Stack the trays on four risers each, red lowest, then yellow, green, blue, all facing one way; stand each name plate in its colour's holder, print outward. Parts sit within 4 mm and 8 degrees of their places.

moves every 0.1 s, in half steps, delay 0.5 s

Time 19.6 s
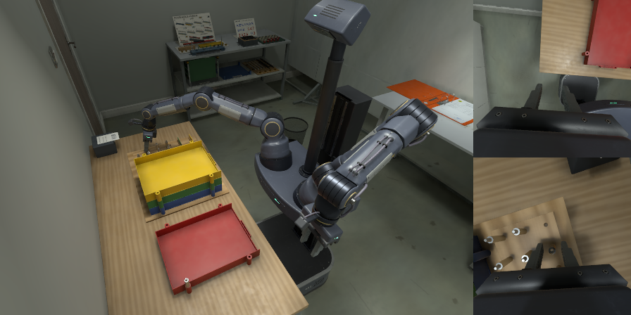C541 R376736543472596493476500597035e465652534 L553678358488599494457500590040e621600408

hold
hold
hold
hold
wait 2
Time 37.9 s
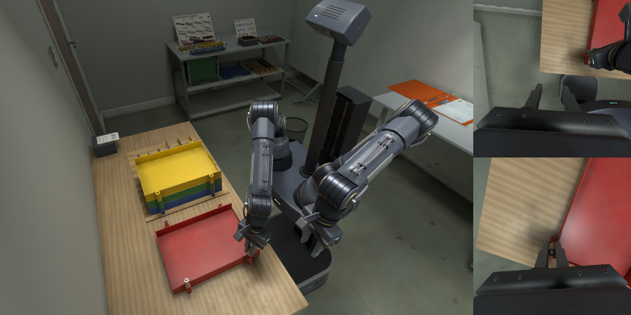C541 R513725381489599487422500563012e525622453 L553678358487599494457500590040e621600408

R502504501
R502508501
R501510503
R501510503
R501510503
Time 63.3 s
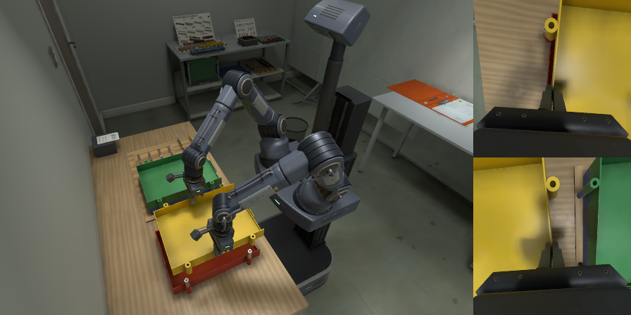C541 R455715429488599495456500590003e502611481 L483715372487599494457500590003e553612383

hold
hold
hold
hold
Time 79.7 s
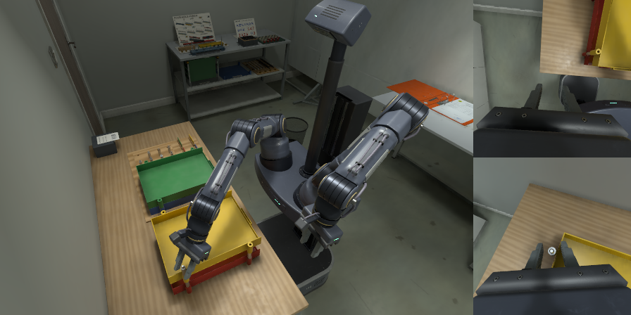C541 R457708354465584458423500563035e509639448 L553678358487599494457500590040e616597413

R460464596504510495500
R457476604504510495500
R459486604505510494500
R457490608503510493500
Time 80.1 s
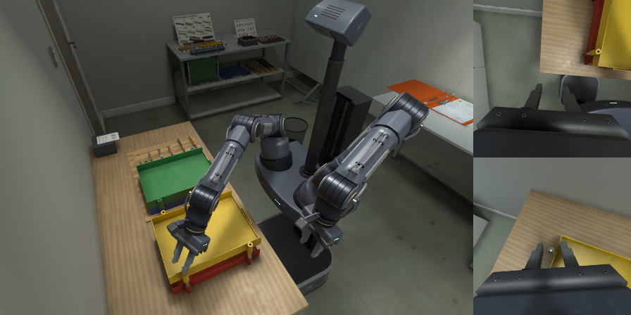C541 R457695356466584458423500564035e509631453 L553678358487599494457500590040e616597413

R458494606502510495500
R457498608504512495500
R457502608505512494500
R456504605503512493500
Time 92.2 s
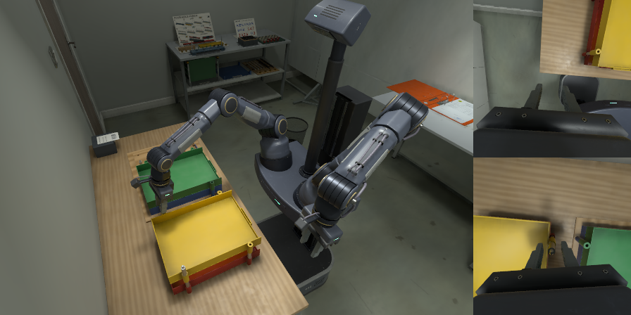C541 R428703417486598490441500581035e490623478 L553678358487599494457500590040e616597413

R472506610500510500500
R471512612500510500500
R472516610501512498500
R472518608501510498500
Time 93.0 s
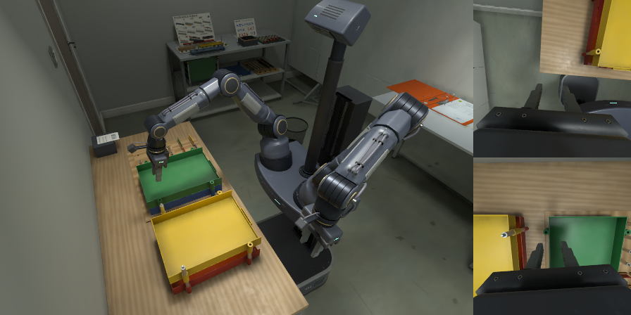C541 R418694453485598491451500587035e490613499 L553678358487599494457500590040e616597412

R472528608499510502500
R473530607500510500500
R472532604500510500500
R473534602500510500500
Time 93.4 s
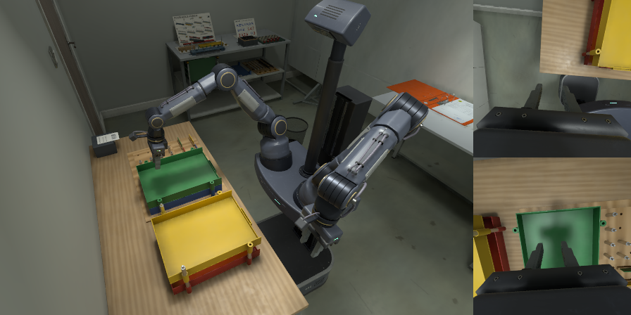C541 R412700475484599493457500590035e488613509 L553678358487599494457500590040e616597412

R473536602500510500500
R472538604500510500500
R473540602499510502500
R475546603502510501500
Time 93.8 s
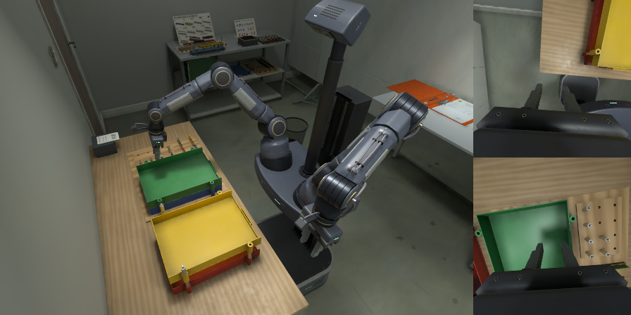C541 R406706498484599494464500593035e484616517 L553678358487599494457500590040e616597412

R477546589502508501500
R484546563
R491534538499504502500
R498514514
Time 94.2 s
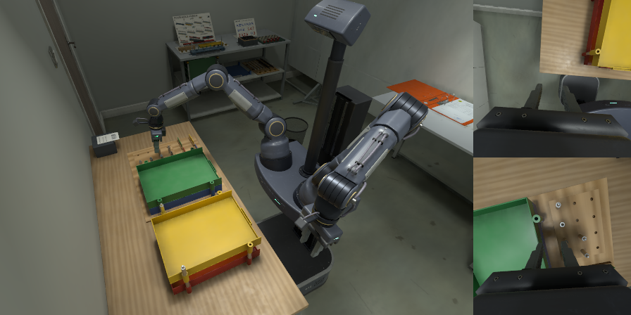C541 R399714520484599495471501596035e479623525 L553678358487599494457500590040e616597412

hold
hold
hold
hold
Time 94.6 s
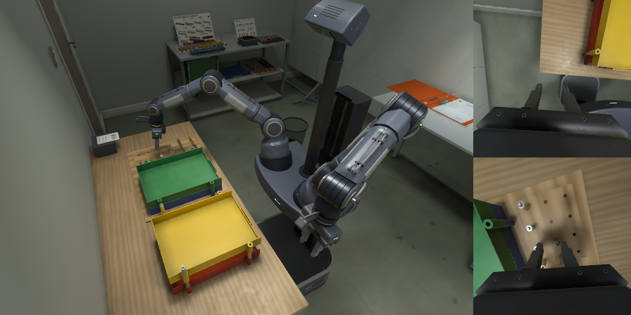C541 R395724536484599496475500597035e474631531 L553678358487599494457500590040e616597412

R503498497
hold
hold
hold
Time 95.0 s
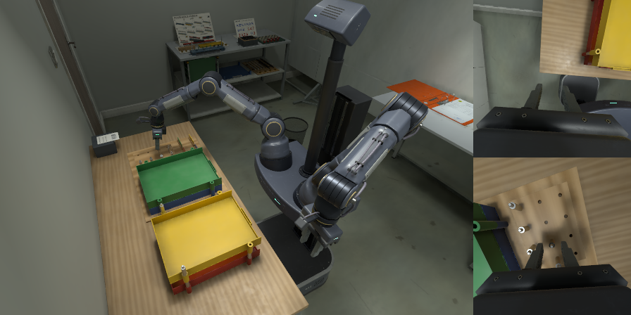C541 R395725537483598496476500597035e474632531 L553678358487599494457500590040e616597412

R500520500
R500542500
R502554501
R502546501
R503530499
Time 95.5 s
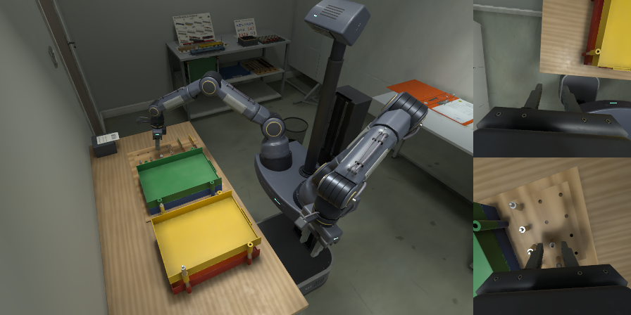C541 R395725537483598496476500597035e474631531 L553678358487599494457500590040e616597412

hold
hold
hold
R502498501500500500464
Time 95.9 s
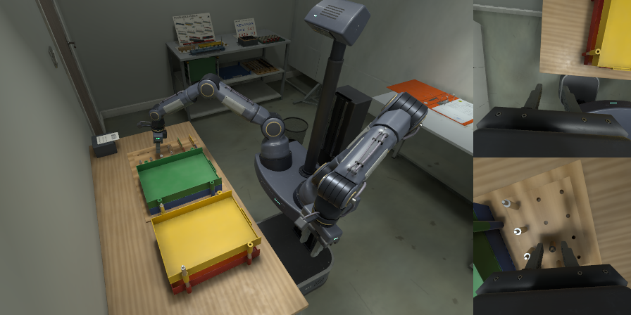C541 R395734537483598496476500597035e471636531 L553678358488599494457500590040e616597412

hold
hold
hold
hold
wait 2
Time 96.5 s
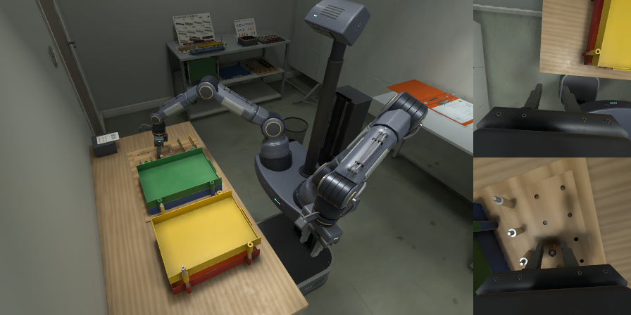C541 R395736537483598496476500597035e471637531 L553678358487599494457500590040e616597412

hold
R502494501
R503476499
R504452495
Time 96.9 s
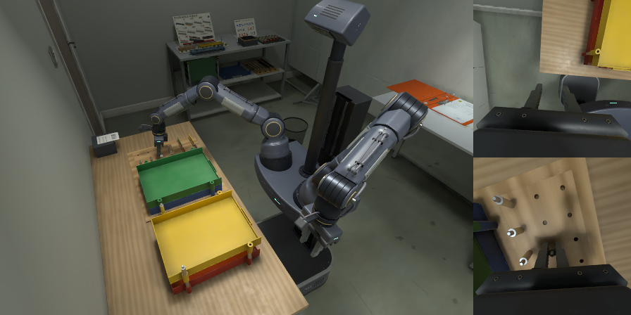C541 R395736537483598496476500597012e471637531 L553678358487599494457500590040e616597412

R515424482500498500500
R528410467500494500500
R541412448500492500500
R552426434501492498500
R556440425501492498500
R562448418500490500500
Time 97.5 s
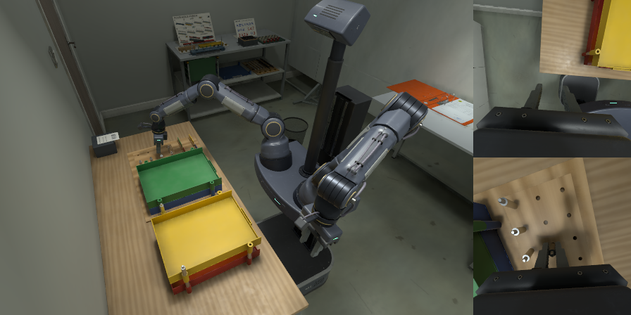C541 R395730536483598496476500597012e474631531 L553678358488599494457500590040e616597412

R564456417500490500500
R564462417500490500500
R565468415500490500500
R565472415498490499500
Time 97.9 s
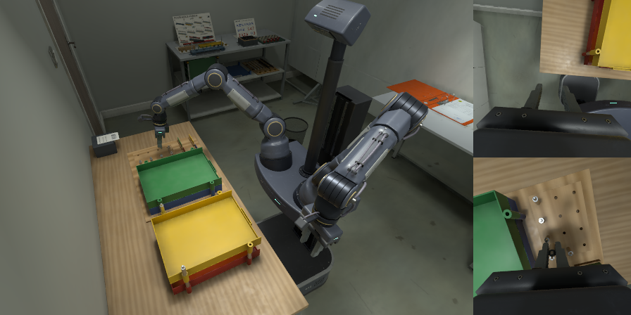C541 R404713525483598495471500596012e484617527 L553678358488599494457500590040e616597412

R567474412499490497500
R566476414501490498500
R569480413500490500500
R569480413500488500500
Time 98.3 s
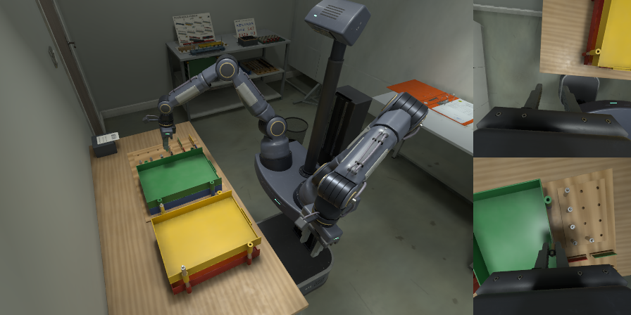C541 R417704507483598494464499593012e495607523 L553678358488599494457500590040e616597412

R569484413498488499500
R567486412498490499500
R569488411500490500500
R569488413500490500500
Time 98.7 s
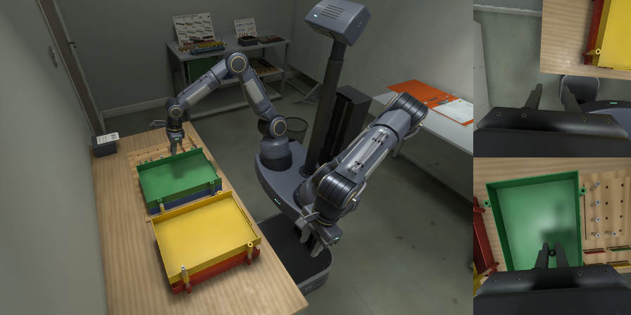C541 R431699488484598493457499590012e504602520 L553678358488599494457500590040e616597412

R569490413500490500500
R569490413500488500500
R569494411498488499500
R567494412498490499500
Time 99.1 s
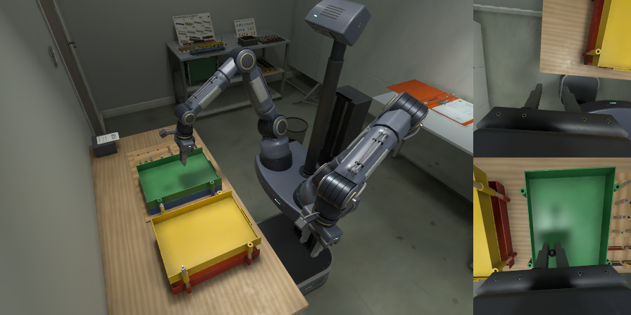C541 R445696469485598491450500587012e508600516 L553678358488599494457500590040e616597412

R569496413500490500500
R568496414500490500500e516502446
R569498411498488499500
R567500412498488499500
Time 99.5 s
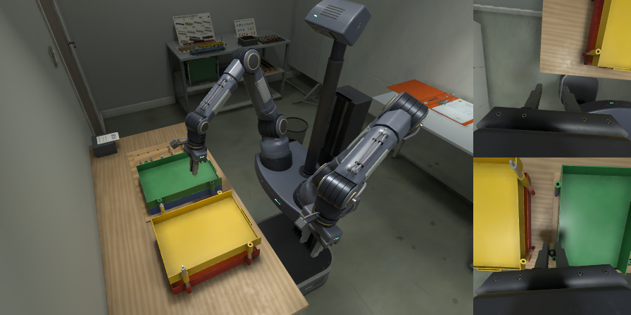C541 R460694450485598491443499582012e511599509 L553678358488599494457500590040e616597412

R566502414500490500500
R569504413500490500500
R568504414498488499500
R568506414498488499500
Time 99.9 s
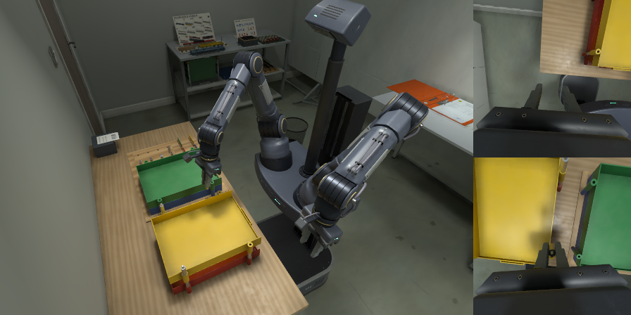C541 R474694431486598490437499578012e514599498 L553678358488599494457500590040e616597412

R567510416500490500500
R568514414499490502500
R569518413497490501500
R563524421498490499500
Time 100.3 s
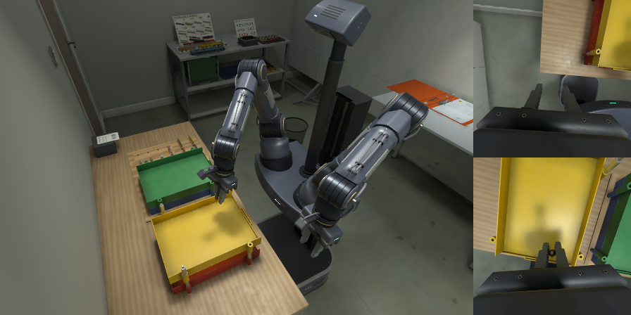C541 R489695412487599489431499573012e517602484 L553678358487599494457500590040e616597412

R548530438498492499500
R532532460498494499500
R518522480
hold
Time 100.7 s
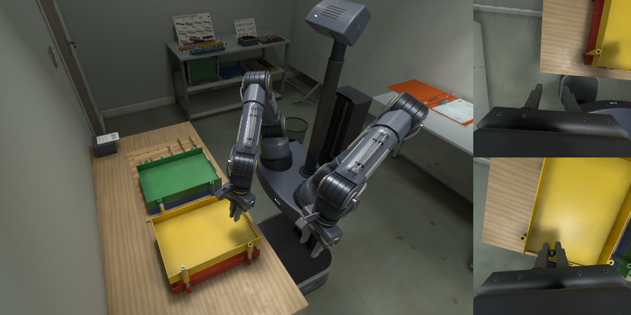C541 R503698394488599488426499567012e522609470 L553678358487599494457500590040e616597412

hold
hold
hold
hold
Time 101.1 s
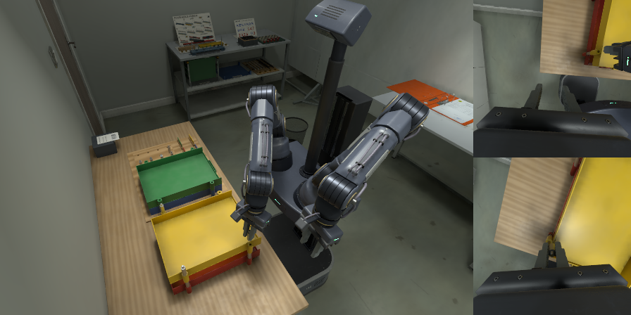C541 R512704381489599487422500563012e525615461 L553678358487599494457500590040e616597412

R499498506
hold
hold
hold
hold
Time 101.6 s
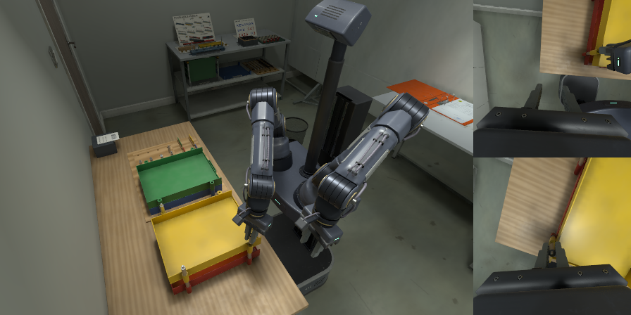C541 R512704381489598486422500563012e525615461 L553678358487599494457500590040e616597412

R500500500
R498502499
R500506500
R501508503
R501510503
R501510503
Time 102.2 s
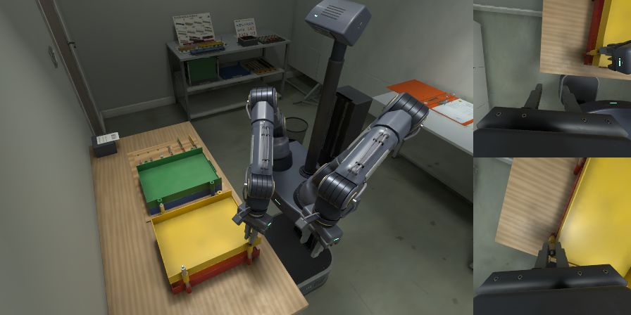C541 R512704381489598486422500563012e524615461 L553678358487599494457500590040e616597412

R499510502
R499510502
R501510503
hold
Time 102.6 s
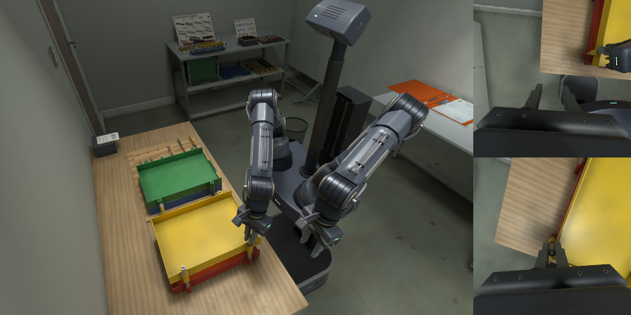C541 R512706381489599486422500563012e524615460 L553678358487599494457500590040e616597412

hold
R501498503
hold
hold
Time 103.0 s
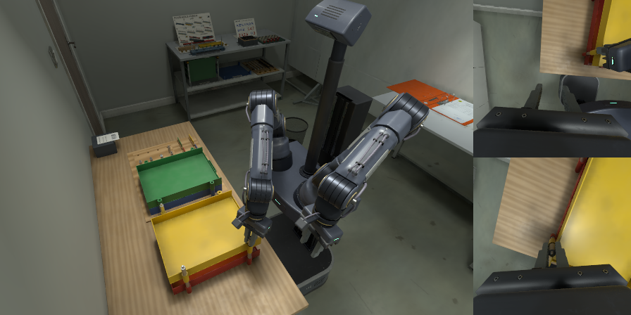C541 R512709381489598486422500563012e524616459 L553678358487599494457500590040e616597412

hold
R501498503500500500523
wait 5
R501496503
R501476503
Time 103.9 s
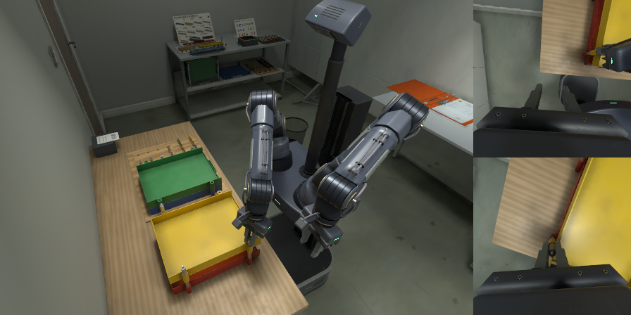C541 R512709381489599487422500563018e524616459 L553678358487599494457500590040e616597412

R500450504
R495432511
R487430523499502502500
R469440548500506500500
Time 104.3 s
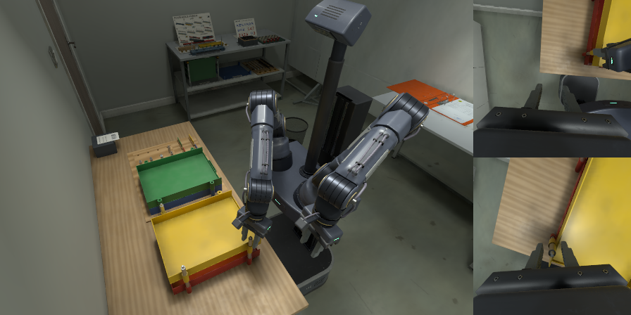C541 R512709381489599487422500563035e524616459 L553678358487599494457500590040e616597412

R454456576500508500500
R442474592500510500500
R441484596500512500500
R441494596502512501500
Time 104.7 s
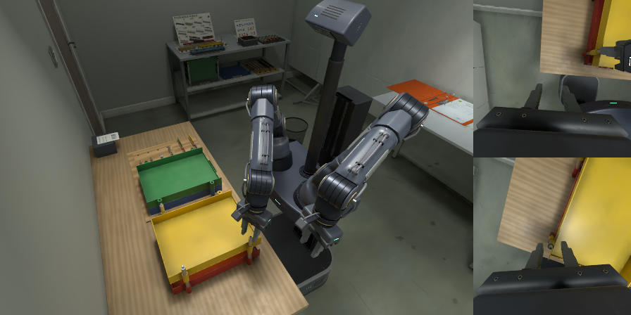C541 R511697383489598486423500563035e524612465 L553678358487599494457500590040e616597412

R441498596502510501500
R440502598500510500500
R440504598500512500500
R443506597500512500500
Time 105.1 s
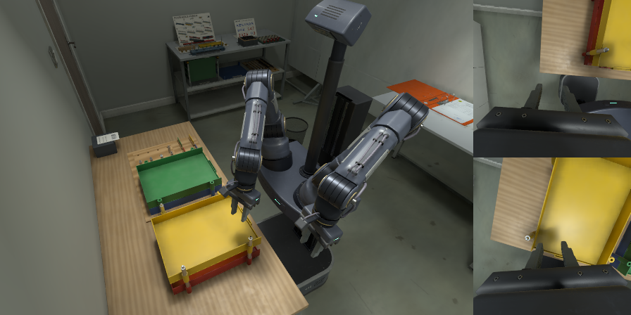C541 R499690400488598487427500569035e520603480 L553678358487599494457500590040e616597412

R440506598502510501500
R442508594500510500500
R440510598500512500500
R440512598500512500500
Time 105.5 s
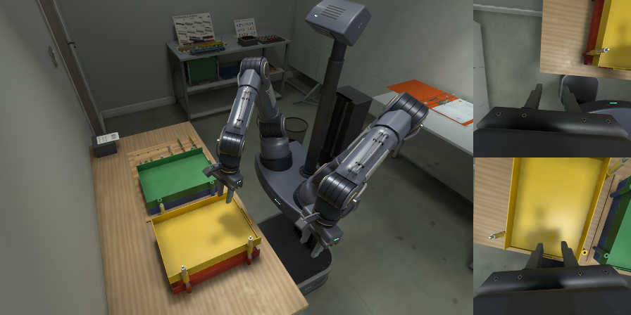C541 R487691420487598488433500574035e517599494 L553678358487599494457500590040e616597412

R441514596502510501500
R441514596502510501500
R441516596500512500500
R444516593500512500500
